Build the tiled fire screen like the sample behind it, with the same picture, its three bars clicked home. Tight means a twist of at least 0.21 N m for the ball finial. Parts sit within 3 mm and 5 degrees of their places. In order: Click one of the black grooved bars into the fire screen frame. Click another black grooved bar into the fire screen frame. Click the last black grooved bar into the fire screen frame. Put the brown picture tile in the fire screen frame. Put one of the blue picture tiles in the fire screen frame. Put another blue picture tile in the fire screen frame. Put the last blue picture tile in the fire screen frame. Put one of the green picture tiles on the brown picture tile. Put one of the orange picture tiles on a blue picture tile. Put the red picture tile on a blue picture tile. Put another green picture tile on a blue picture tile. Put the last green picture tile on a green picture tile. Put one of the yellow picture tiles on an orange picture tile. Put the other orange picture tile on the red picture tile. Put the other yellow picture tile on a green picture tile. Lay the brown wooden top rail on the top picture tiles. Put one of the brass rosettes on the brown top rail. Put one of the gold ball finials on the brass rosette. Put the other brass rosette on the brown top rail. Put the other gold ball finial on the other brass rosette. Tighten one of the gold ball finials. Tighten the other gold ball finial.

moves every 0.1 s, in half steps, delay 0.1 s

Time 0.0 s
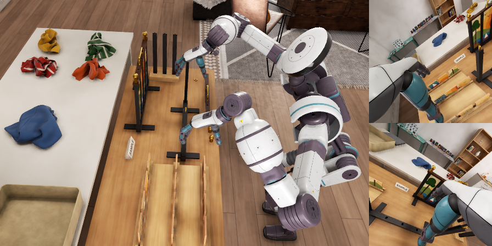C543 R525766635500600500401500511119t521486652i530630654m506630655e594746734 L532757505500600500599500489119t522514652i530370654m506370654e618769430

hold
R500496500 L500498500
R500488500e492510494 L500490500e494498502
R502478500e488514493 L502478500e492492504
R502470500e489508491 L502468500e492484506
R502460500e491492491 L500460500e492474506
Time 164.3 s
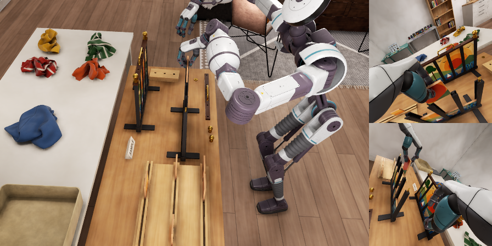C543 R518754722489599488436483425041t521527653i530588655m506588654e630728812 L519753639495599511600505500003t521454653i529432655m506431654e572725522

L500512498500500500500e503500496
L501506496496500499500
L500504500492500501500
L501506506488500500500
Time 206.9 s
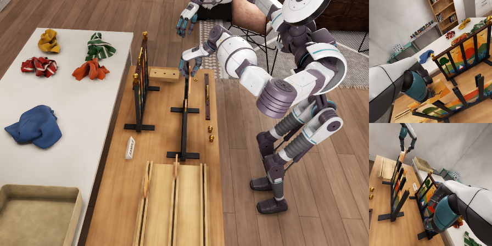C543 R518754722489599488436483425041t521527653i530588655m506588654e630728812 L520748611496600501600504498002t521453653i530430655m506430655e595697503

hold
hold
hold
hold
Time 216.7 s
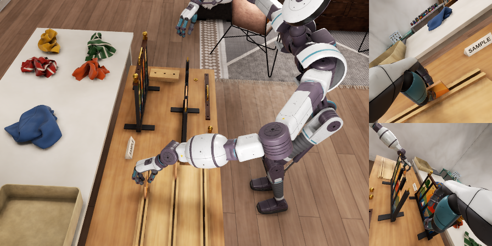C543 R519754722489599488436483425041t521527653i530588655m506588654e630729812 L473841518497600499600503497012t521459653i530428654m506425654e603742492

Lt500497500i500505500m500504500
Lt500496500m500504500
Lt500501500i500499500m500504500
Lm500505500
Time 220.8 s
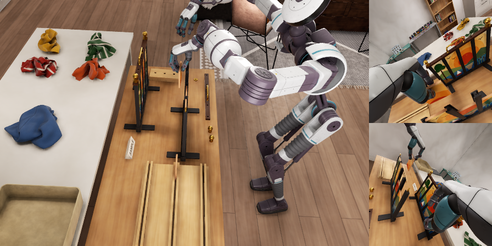C543 R518754722489599488436483425041t521527653i530588655m506588654e630729812 L510751628496600499600504498003t521455653i531433655m506431654e581696517

L541488572e472480548
L530492550502500500500e482486534
L516500523
hold
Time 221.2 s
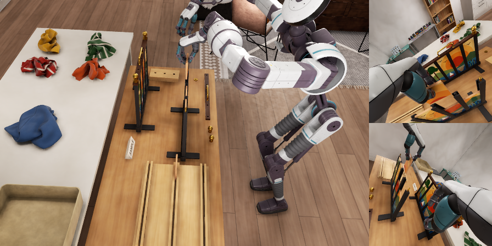C543 R518754722489599488436483425041t521527653i530588655m506588654e630729812 L518749642496600499600504498003t521455653i531433655m506431654e575691527

L500498498
hold
hold
hold
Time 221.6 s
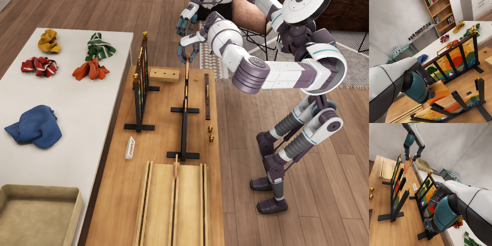C543 R518754722488599488436483425041t521527653i530588655m506588654e630729812 L519749641496600500600504498003t521455653i531433655m506431654e575691528

hold
hold
L501504492506496503500
L500508486511490504500
L501516482512492502500
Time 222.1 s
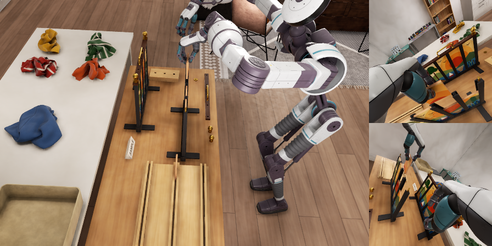C543 R518754722488599488436483425041t521527653i530588655m506588654e630729812 L518749641495600501600505499003t521455653i531433655m506431654e575691527

L500518486512496500500
L501518492512500500500
L501516496512500500500
L500516500
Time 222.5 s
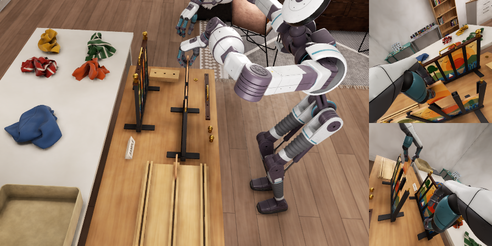C543 R519754722488599488436483425041t521527653i530588655m506588654e630729812 L519753639494599509600505503003t521455653i531433655m506431654e577696522

L500514500504500501500
L500512500
L501508496498500500500
L500506500492500501500
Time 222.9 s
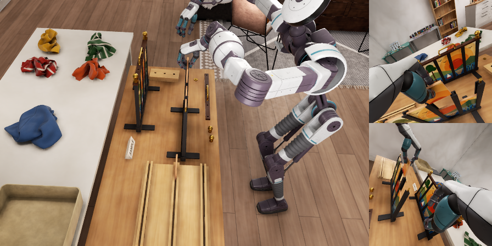C543 R518754722488599488436483425041t521527653i530588655m506588654e630729812 L519756639494599513600505503003t521455653i531433655m506431654e578700520

L501506506488500500500e488480524
L500510512486500500500
L500514514486500500500
L500520512490500500500
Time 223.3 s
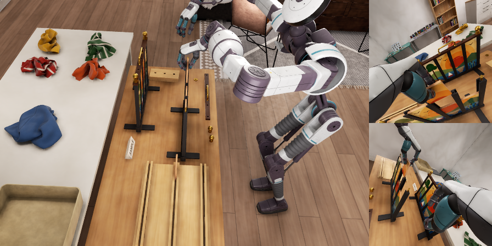C543 R519754722488599488436483425041t521527653i530588655m506588654e630728812 L519757639494600506600506503003t521455653i531433655m506431654e576697523

L500520510494500501500
L501514504
L502506502498500500500
hold
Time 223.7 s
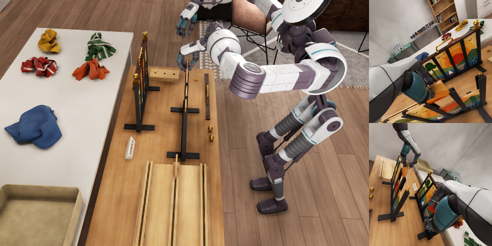C543 R518754722489599488436483425041t521527653i530588655m506588654e630729812 L519761641494600501600506502003t521455653i531433655m506431654e573697528

hold
hold
L500514500
L500534500e496512499
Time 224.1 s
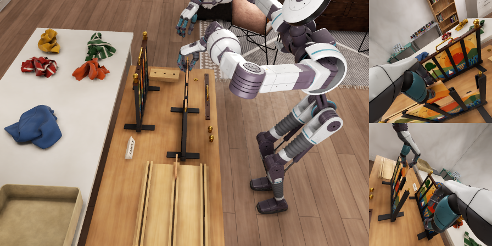C543 R519754722488599488436483425041t521527653i530588655m506588654e630729812 L519761641494600501600506502003t521455653i531433655m506431654e573697528

L500560500t503482494i498515493e492526499
L500572500e490534498
L500570500e488538502
L500558500e492532499
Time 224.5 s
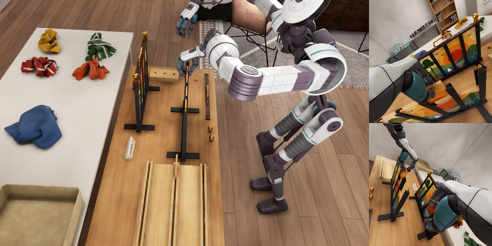C543 R519754722489599488436483425041t521527653i530588655m506588654e630729812 L519772641494600501600506502003t521455653i530433655m506431654e571702528

L500542500e494524499
L500532500t502486496i500511496m501505498
L500516500t501495499i500504499m500502500
L500504500t500501500i500499500m500499500
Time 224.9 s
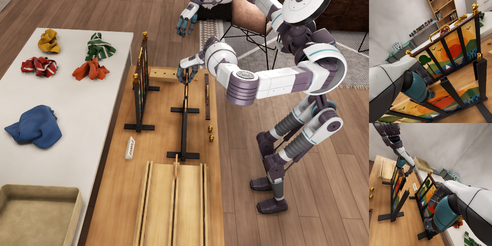C543 R519754722489599488436483425041t521527653i530588655m506588654e630729812 L519781641494600501600506502003t521455653i529433655m506431654e570708529

hold
Lm500499500
Lt500501500i500499500m500499500
Lt500503500i500497500m500497500
Lt500505500i500493500m500495500
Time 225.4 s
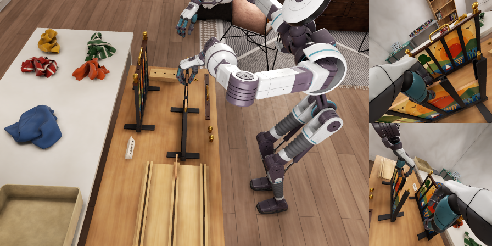C543 R519754722488599488436483425041t521527653i530588655m506588654e630729812 L519782641494600501600506502007t521457653i529431655m506429655e570708529

Lt501503500
Lt501500500i500496500
hold
hold
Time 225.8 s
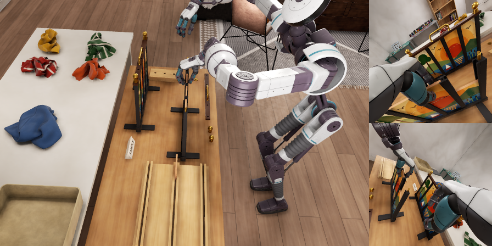C543 R519754722488599488436483425041t521527653i530588655m506588654e630729812 L519782641494600501600506502016t521460653i530424655m506424655e570708529

L500478500t500502500i500497500m500497500
L500456500t500504500i500496500m500495500
L499442496e509468493
Re502496502 L500444490e516466489
L497446469e527468470
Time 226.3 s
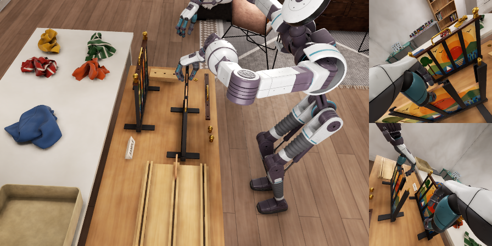C543 R518754722489599488436483425041t521527653i530588655m506588654e630729812 L519775641494600501600506502022t521463653i530421655m506420655e571705528

L497450445500502500500e541480450
L496454416e559484429
L499458400500502498500e568492420
L502466391e577498414
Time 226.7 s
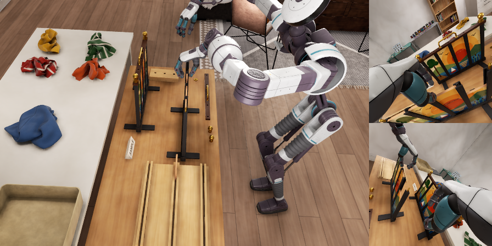C543 R518754722488599488436483425041t521527653i530588655m506588654e630728812 L518765631494600501600506501024t521464653i530420655m506419655e578700519

L500468391500502498500e581504416
L499470388e584504423
L499472388498502500500
L501472389
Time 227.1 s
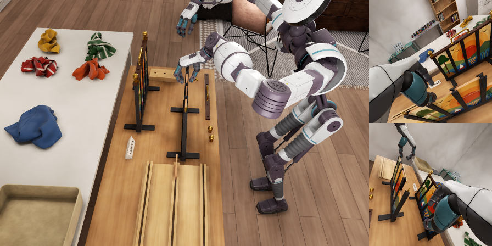C543 R519754722488599488436483425041t521527653i530588655m506588654e630728812 L518758609495600501600505500024t521464653i530420655m506419655e594700502

L501476389e583516439
L499490386500502498500e585518443
L497506388e582528447
L494530393e572536455
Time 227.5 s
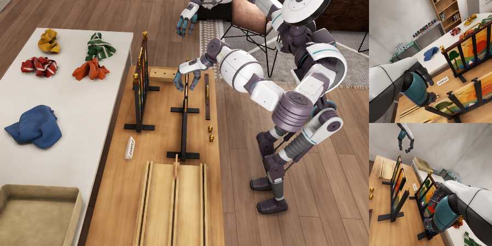C543 R519754722488599488436483425041t521527653i530588655m506588654e630728812 L518754587495600501600505499024t521464653i530420655m506419655e611703489

L492552401498502500500e563538464
L488570413498502500500
L488584425
L488594439
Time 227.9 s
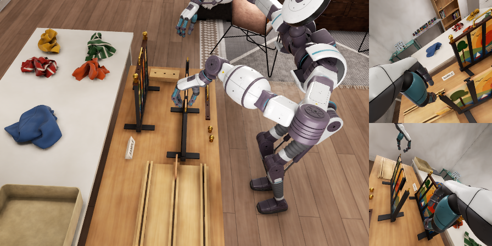C543 R519754722488599488436483425041t521527653i530588655m506588654e630729812 L516763566496600500600504498024t521464653i530420655m506419655e624711481

L488602449e520536489
L487606457500500500500e513532492
L486608463e507532495
L487612469500502500500e500538498
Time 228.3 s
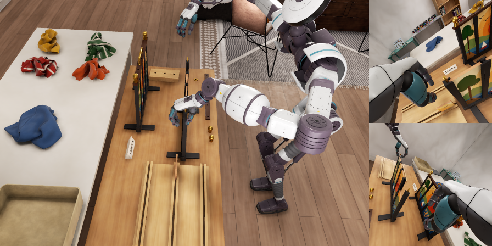C543 R519754722488599488436483425041t521527653i530588655m506588654e630728812 L513782555496600500600504497024t521464653i530420655m506419655e629719478

L488612474e494536501
L487612480e489536502
L487612482e483536505
L487606484
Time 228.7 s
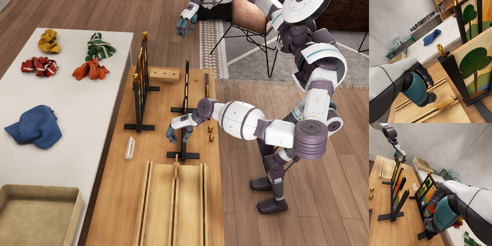C543 R519755722489599488436483425041t521527653i530588655m506588654e630728812 L511805550497600500600503497024t521464653i530420655m506419655e628726478

L489604484
L490582488
L493558493
L499528496
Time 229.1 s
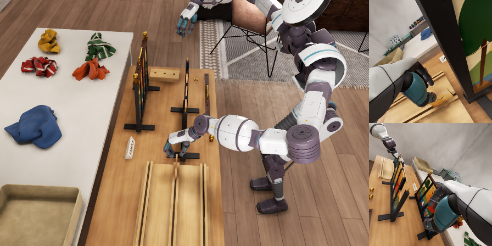C543 R518754722488599488436483425041t521527653i530588655m506588654e630729812 L509825547497600500600503496024t521464653i530420655m506419655e624733480

hold
hold
L500500500
hold
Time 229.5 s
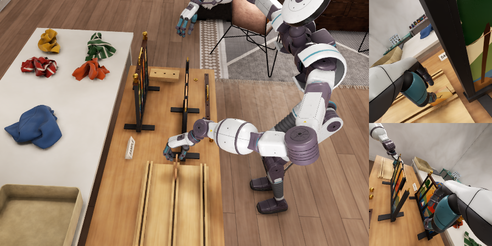C543 R519754722488599488436483425041t521527653i530588655m506588654e630729812 L509829546496600500600504496024t521464653i530420655m506419655e624735480

hold
hold
hold
L500512500t500497500i500501500m500501500
L500528500t500494499i500503499m500502499e489504506
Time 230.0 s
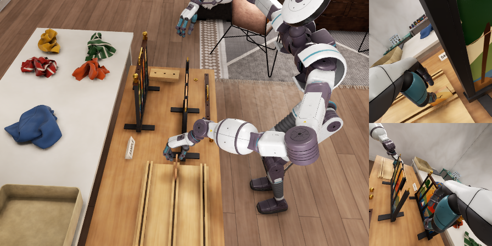C543 R519754722489599488436483425041t521527653i530588655m506588654e630729812 L509829546496600500600504496024t521464653i530420655m506419655e624735480

L500546500t500498500i500502500m500502500
L500548500m500502500
L502546502
L500532502500500500500t500501500
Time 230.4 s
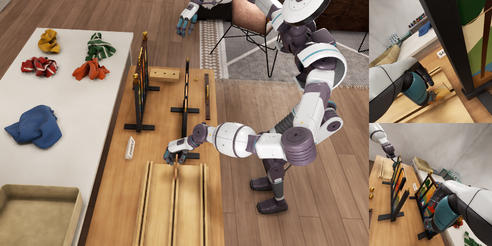C543 R518754722489599488436483425041t521527653i530588655m506588654e630728812 L509838546497600500600503496019t521461653i530422655m506422655e622737481

L500516500
hold
L500500500
Lt500498500i500502500m500502500
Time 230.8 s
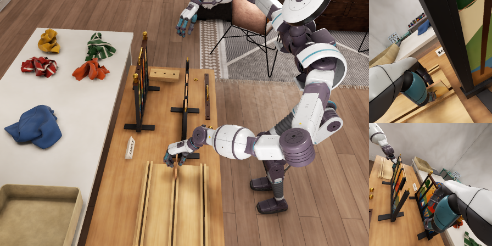C543 R519754722489599488436483425041t521527653i530588655m506588654e630728812 L509841546497600500600503496019t521462653i530422655m506422654e621739481

Lt500495500i500505500m500505500
Li500506500m500505500
Lt500495500i500506500m500505500
Lt500496500i500506500m500505500
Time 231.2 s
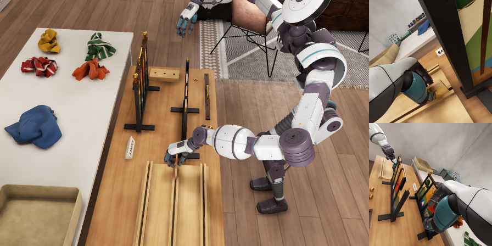C543 R519754722489599488436483425041t521527653i530588655m506588654e630728812 L509841547497600500600503496010t521457653i530427655m506427655e621739481

Lt500496500i500506500m500505500
Lt500501500i500501500m500506500
L500500500t501495498i500504498m500501499
Lt501487496i500508497m501502498
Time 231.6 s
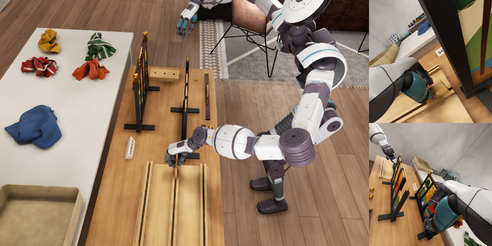C543 R519754722488599488436483425041t521527653i530588655m506588654e630728812 L509841547497600500600503496005t521457654i530431655m505432655e621739481

Lt502479493i500512495m501503497
Lt502480493m500505497
Li499513495m500506497
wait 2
L500478500
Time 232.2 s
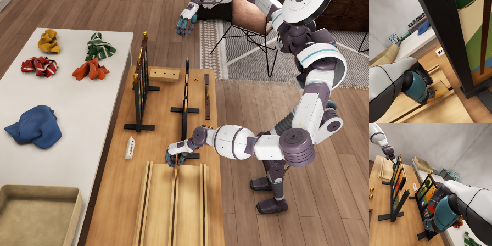C543 R519754722489599488436483425041t521527653i530588655m506588654e630728812 L509841547497600500600503496003t521454653i530432655m506431654e621739481

L502458500
L510438504e516470490
L527434509
L548422514
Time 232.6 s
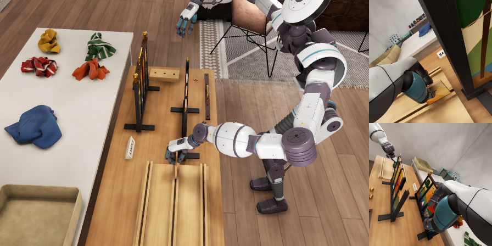C543 R518754722489599488436483425041t521527653i530588655m506588654e630728812 L509834547496600500600504496003t521454653i529431655m506431654e623737480

L566416517
L578416521
L583418526e562470480
L579420534
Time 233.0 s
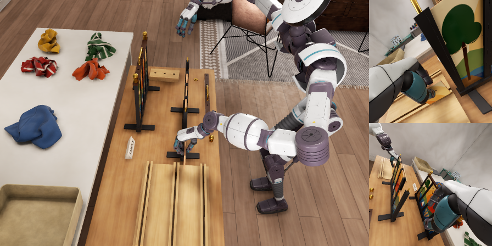C543 R518754722489599488436483425041t521527653i530588655m506588654e630728812 L521818550496600500600504497003t521454653i529432655m506431654e634732476

L572418543
L564420553
L554418562
L543418572
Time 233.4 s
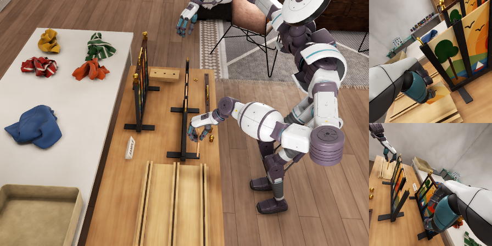C543 R519754722489599488436483425041t521527653i530588655m506588654e630729812 L536802558496600500600504497003t521454653i529432655m506431654e643727473

L531420580e455468513
L519426590e432462519
L508428595e416458526
L502434598e403460536
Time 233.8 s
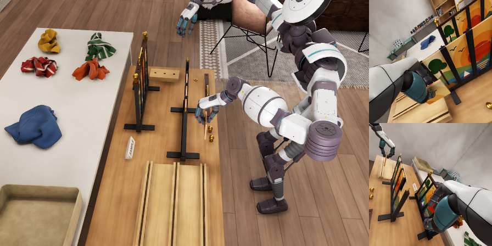C543 R519754722488599488436483425041t521527653i530588655m506588654e630728812 L543786573496600501600504497003t521454653i529432655m506431654e636722475

L493432600e397450544
L489442602
L481438602
L479446602e395454568
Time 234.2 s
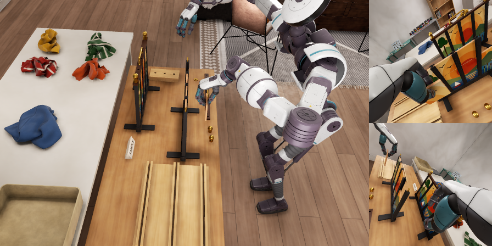C543 R518754722488599488436483425041t521527653i530588655m506588654e630728812 L542773593496600501600504497003t521454653i529432655m506431654e616713484

L474446603e400450574
L474448605e402450585
L474452605e410452586
L472454605502500502500e418456592
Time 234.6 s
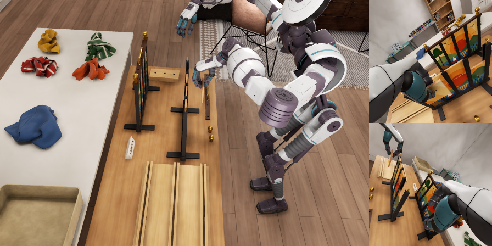C543 R519754722489599488436483425041t521527653i530588655m506588654e630729812 L538763613497600500600503497003t521454653i529432655m506431654e596704500

L470460604e423462595
L468464606e426466601
L466466608e432468602
L464472607e438474603
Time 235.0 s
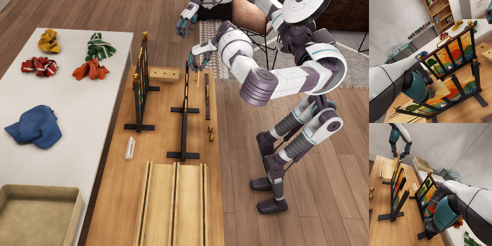C543 R519754722489599488436483425041t521527653i530588655m506588654e630728812 L532754635496600501600504497003t521454653i529432655m506431654e580695519

L462476607e442482606
L460480605e448486603
L461486599e455490596
L469494578e469492578
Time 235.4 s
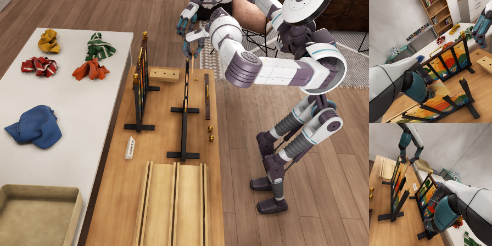C543 R518754722489599488436483425041t521527653i530588655m506588654e630728812 L525749657496600501600504497003t521454653i529432655m506431654e568691540

L477496553
L488500524
hold
L500498498
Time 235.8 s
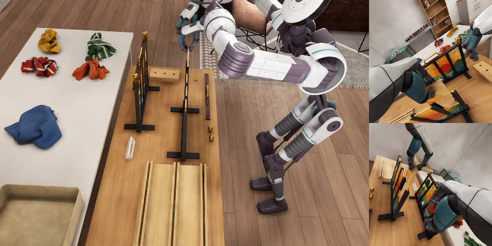C543 R518754722489599488436483425041t521527653i530588655m506588654e630728812 L520749669496600500600504497003t521454653i529432655m506431654e564690552

hold
L500500500500498500500
hold
hold
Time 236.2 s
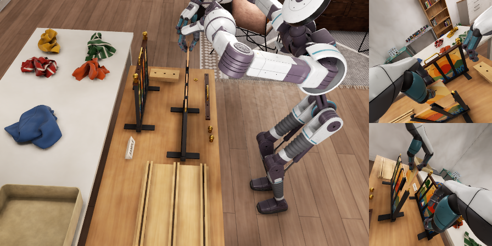C543 R519754722488599488436483425041t521527653i530588655m506588654e630728812 L520748669496600501600504497003t521454653i529432655m506431654e564690552

L500498500
hold
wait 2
L501506494504500501500
L502514488510502504500
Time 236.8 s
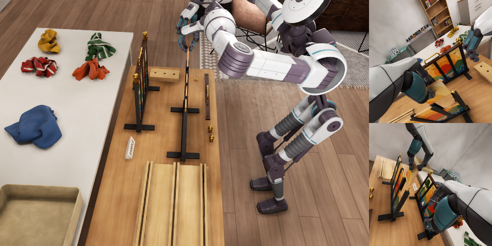C543 R519754722489599488436483425041t521527653i530588655m506588654e630728812 L519748669496600501600504498003t521454653i529432655m506431654e564690552

L503520484512502502500
L500520486512500502500
L501518492512500500500
L500516498512500500500
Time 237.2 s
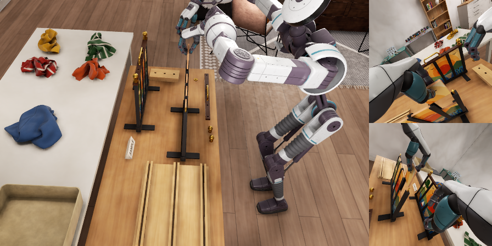C543 R519754722488599488436483425041t521527653i530588655m506588654e630728812 L520752667495600508600506497003t521454653i529432655m506431654e564695546

L500516500508500499500
L500516500
L500512498
L501508496498500500500
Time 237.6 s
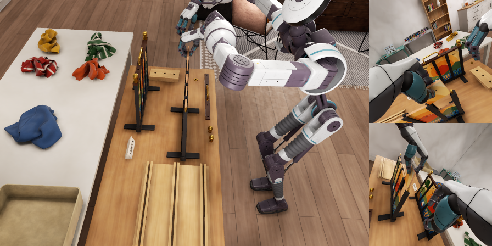C543 R518754722488599488436483425041t521527653i530588655m506588654e630728812 L520755667494599513600506498003t521454653i529432655m506431654e564699543

L500506500492500499500e498486512
L499506506488500500500
L500510512486500502500
L502514514486500502500
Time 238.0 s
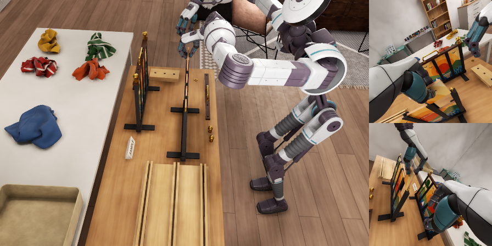C543 R519754722488599488436483425041t521527653i530588655m506588654e630728812 L520757666495599509600505498003t521454653i529432655m506431654e564697545

L500518512490500500500
L500520510494500499500
L499516504496500499500
hold
